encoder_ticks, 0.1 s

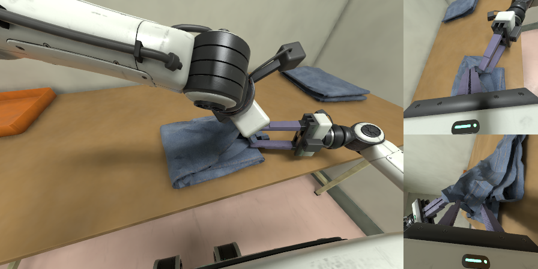R joints -18 58 18 114 134 -61 18, 404 -227 883, 35 92 -17, -6 -16 -98, 62. L joints 120 3 -99 108 69 -54 46, 424 -189 954, 52 -53 -67, -85 -36 -38, 3. Torso joints 216. Base. Head -10 46. Camera 149 -14 1186, 68 -12 -72, -17 -98 0
1847,2713,2256,3349,3574,1356,2248,62,3419,2083,927,3282,2836,1436,2566,3,216,0,0,2048,1935,2572

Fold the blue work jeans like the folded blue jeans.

1854,2714,2249,3344,3574,1356,2247,52,3415,2083,924,3284,2827,1438,2571,0,216,0,0,2048,1935,2572
